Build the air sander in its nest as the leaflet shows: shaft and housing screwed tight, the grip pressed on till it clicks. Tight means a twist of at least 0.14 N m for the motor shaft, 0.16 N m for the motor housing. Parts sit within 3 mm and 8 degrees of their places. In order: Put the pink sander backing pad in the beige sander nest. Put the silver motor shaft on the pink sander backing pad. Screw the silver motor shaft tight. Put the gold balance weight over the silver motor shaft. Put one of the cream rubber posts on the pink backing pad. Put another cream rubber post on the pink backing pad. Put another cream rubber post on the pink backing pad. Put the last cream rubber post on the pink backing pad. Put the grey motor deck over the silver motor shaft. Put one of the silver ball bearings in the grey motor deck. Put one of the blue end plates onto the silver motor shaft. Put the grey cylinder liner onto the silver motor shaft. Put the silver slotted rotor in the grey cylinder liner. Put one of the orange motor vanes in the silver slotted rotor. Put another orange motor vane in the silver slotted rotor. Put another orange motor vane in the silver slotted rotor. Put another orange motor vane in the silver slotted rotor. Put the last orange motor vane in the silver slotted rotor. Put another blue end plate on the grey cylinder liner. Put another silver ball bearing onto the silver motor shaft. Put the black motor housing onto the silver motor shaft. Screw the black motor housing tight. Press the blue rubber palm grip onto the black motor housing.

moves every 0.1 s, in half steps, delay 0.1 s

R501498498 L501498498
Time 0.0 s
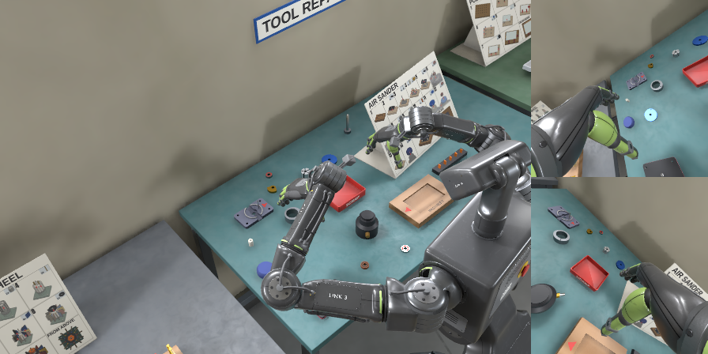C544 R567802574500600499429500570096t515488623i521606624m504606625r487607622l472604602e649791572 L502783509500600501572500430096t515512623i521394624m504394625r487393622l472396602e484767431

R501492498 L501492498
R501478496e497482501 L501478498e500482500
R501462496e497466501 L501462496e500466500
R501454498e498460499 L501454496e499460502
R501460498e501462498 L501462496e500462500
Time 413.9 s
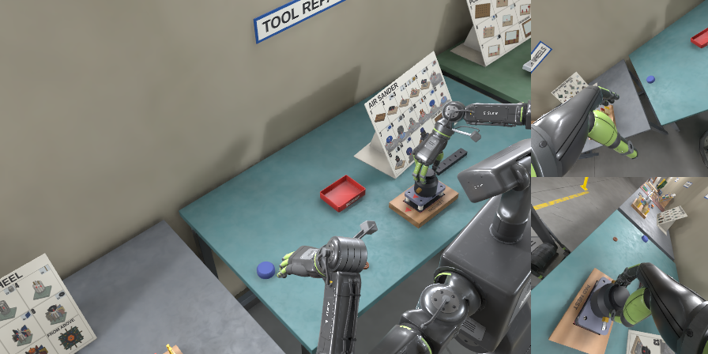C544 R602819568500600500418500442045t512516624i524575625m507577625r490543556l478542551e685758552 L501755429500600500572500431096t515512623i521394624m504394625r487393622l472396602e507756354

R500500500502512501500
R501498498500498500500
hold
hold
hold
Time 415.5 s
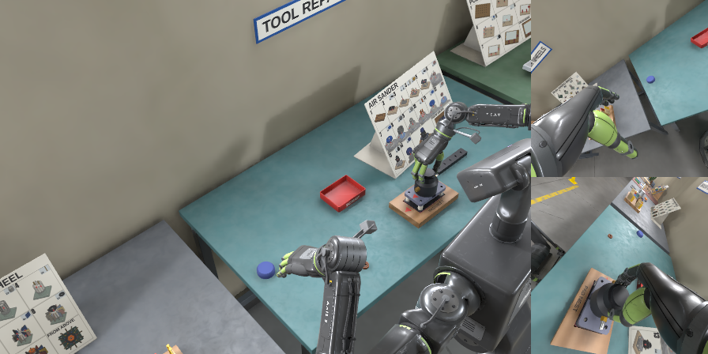C544 R602819568500600500414500449045t515516624i524576625m507577625r490543556l478542551e687758551 L501755429500600500572500431096t515512623i521394624m504394625r487393622l472396602e507756354

Rt506519497i498492499m499491498
R501498496500504500500t500502500i500499500m500499500
Rt500498500i500502500m500502500
Rt501497500i500504500m500504500
Rt502492500i500509500m500509500r500499502l500499501
Rt501492500i500508500r500499504l500498504
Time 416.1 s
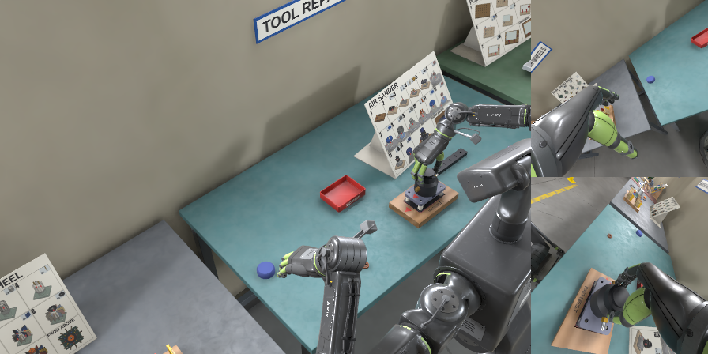C544 R602819568500600499413500450055t515511624i524580625m506582626r490542556l478542551e687758551 L501755429500600500572500431096t515512623i521394624m504394625r487393622l472396602e507756354

Rt500496500m500504500r500498507l501497504
Rl501499505
Rt500502500r500500503
Rr500500502l500500502
Rr500500502l500500502
R500498500r500500502
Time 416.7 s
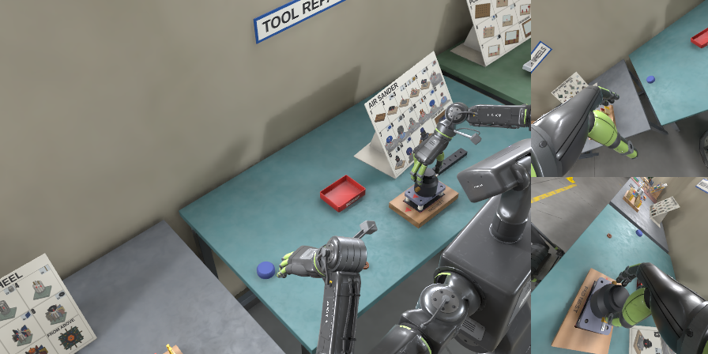C544 R602819568500600499413500450063t515508624i524585625m506586626r490541564l478539558e687758551 L501755429500600500572500431096t515512623i521394624m504394625r487393622l472396602e507756354

Rr500500502l500500502
hold
Rl501500501
hold
R501490498
R501474498
R499464497
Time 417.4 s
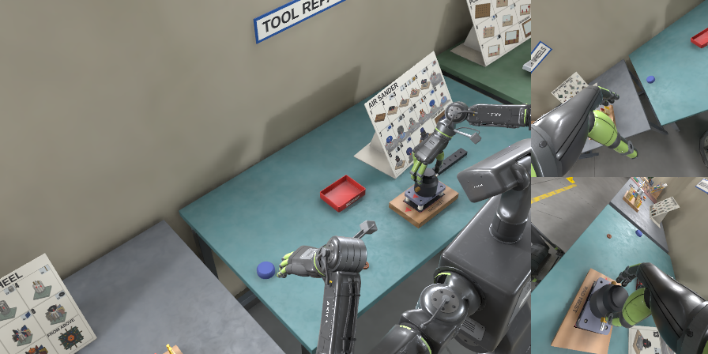C544 R602818568500600499413500450062t515508624i524585625m506586626r490541566l479539559e687758551 L501755429500600500572500431096t515512623i521394624m504394625r487393622l472396602e507756354

R496460494
R481466483500498500500
R456474468
R435482456
R419488446500498500500
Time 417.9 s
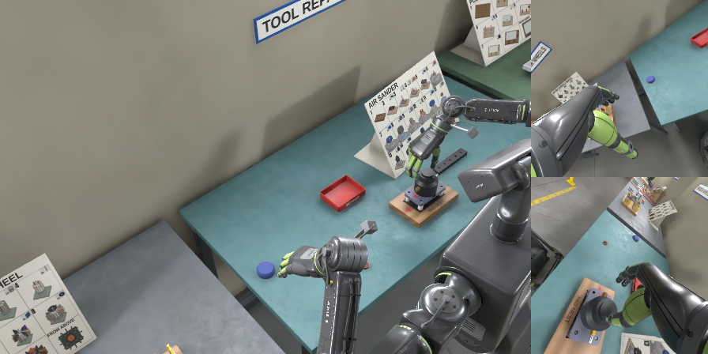C544 R593809562500600500414500450062t515508624i524585625m506586626r490541566l479539559e683756554 L501755429500600500572500431096t515512623i521394624m504394625r487393622l472396602e507756354

R411492441e432470531
R409498438
R409500438501498503500
R411502439
R411504439499498502500
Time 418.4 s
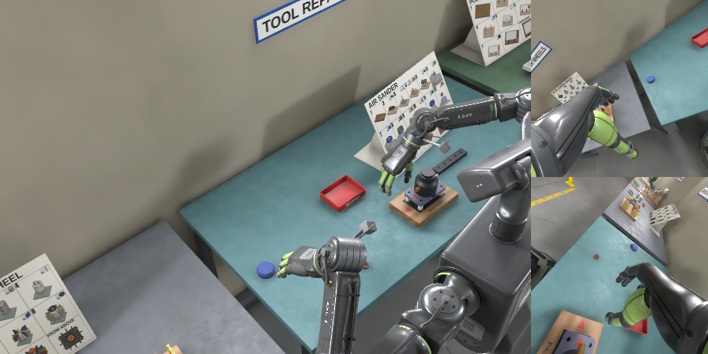C544 R571809547501600500415500448062t515508624i524585625m506586626r490541566l479539559e666750560 L501755429500600500572500431096t515512623i521394624m504394625r487393622l472396602e507756354

R411506439499496502500
R411506439e397478504
R411508441502498501500
R411510441502498501500
R413512439499496502500
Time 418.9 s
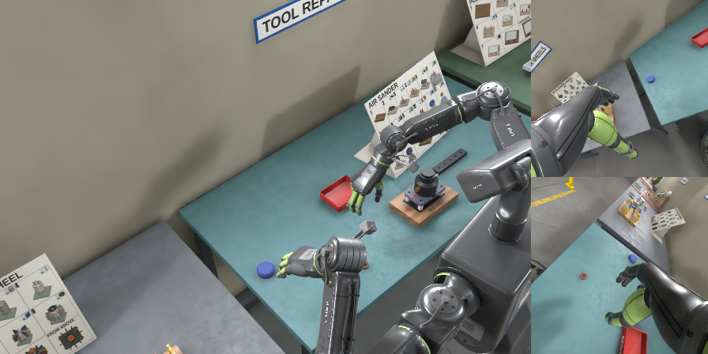C544 R543812529501600500416501445062t515508624i524585625m506586626r490541566l479539559e633744562 L501755429500600500572500431096t515512623i521394624m504394625r487393622l472396602e507756354

R413514439
R414516442501498503500
R414516442501498503500
R414518442501498503500
R414522442499498502500
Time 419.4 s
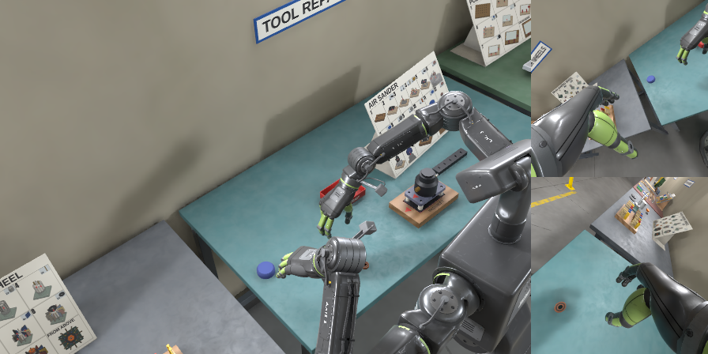C544 R519817513501600500418501443062t515508624i524585625m506586626r490541566l479539559e605746553 L501755429500600500572500431096t515512623i521394624m504394625r487393622l472396602e507756354

R414526444499498502500
R416532445501498503500
R419536446501498503500
R428542451
R441548462501498503500e445564440 Le501500496
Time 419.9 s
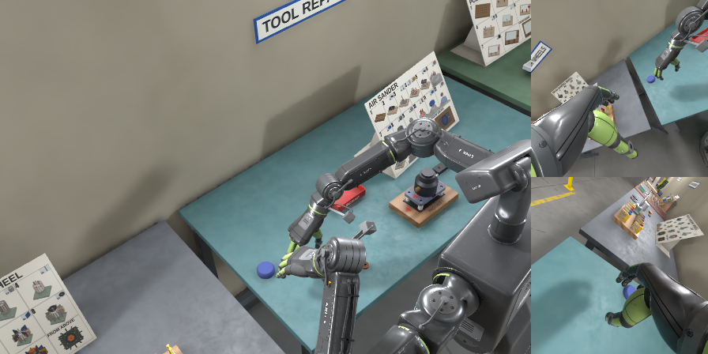C544 R498825499500600500419500441062t515508624i524585625m506586626r490541566l479539559e587754541 L501755429500600500572500431096t515512623i521394624m504394625r487393622l472396602e507756354

R460546475e465566456
R481540489e480558472
R494526498500500500500e495542485
R502512501e496522492
Re498504495 Le504500495
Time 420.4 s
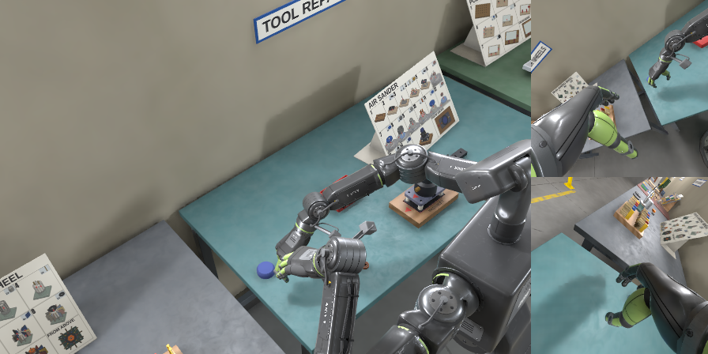C544 R490836494500600500420500441062t515508624i524585625m506586626r490541566l479539559e578769530 L501755429500600500572500431096t515512623i521394624m504394625r487393622l472396602e507757355

hold
hold
hold
hold
R503496503
hold
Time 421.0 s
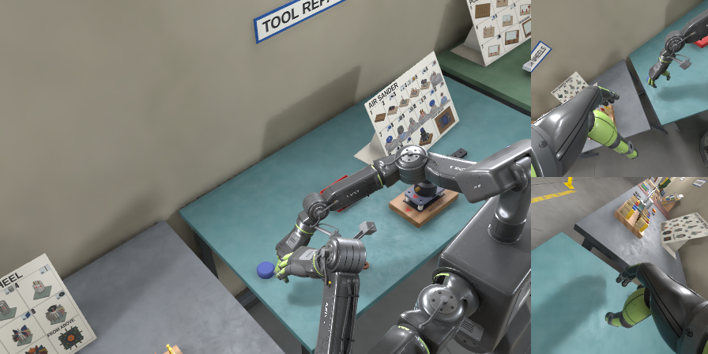C544 R490836494500600500420500441062t515508624i524585625m506586626r490541566l479539559e578769530 L501755429500600500572500431096t515512623i521394624m504394625r487393622l472396602e507756354

hold
R504498499
hold
B501500500
B508503500
B520507499
B532511498
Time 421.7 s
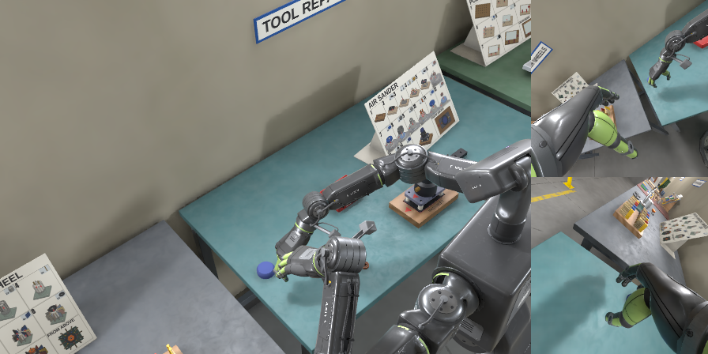C544 R488835495500600501419500441062t515508624i524585625m506586626r490541566l479539559e575769532 L499755430499600501572501430096t515512623i521394624m504394625r487393622l472396602e503756356

B540513498
B543514498
B539513498
B530510498
B517506499
